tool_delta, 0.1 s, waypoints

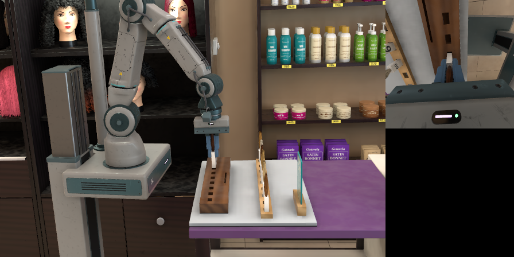R 42 535 1583, 1 100 -1, -100 1 9, 11. Base. Camera 632, -1 27 96, 100 5 0

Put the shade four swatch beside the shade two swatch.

R500500514499501500490 B501500500
